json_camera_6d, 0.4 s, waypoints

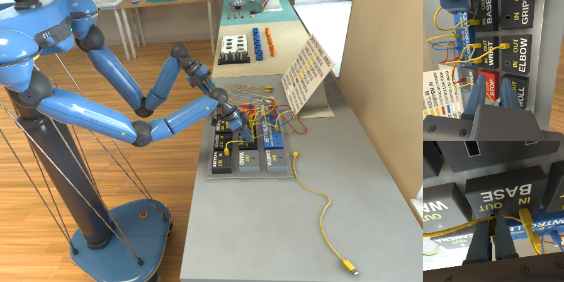R 156 -14 1224, 58 67 46, 7 -61 79, 12. L 6 -208 1304, 63 72 31, -71 36 61, 25. Base. Camera 807, -9 -80 -60
{"right": {"position": [0.156, -0.014, 1.224], "rotation": [-0.811, 0.429, 0.398, 0.069, -0.605, 0.793], "gripper": 0.012}, "left": {"position": [0.006, -0.208, 1.304], "rotation": [-0.325, 0.598, -0.733, -0.708, 0.361, 0.608], "gripper": 0.025}, "base": [0.000, 0.000, 0.000]}

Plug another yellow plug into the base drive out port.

{"right": {"position": [0.157, -0.011, 1.227], "rotation": [-0.812, 0.429, 0.397, 0.069, -0.604, 0.794], "gripper": 0.000}, "left": {"position": [0.006, -0.208, 1.304], "rotation": [-0.325, 0.598, -0.733, -0.708, 0.360, 0.608], "gripper": 0.025}, "base": [0.000, 0.000, 0.000]}
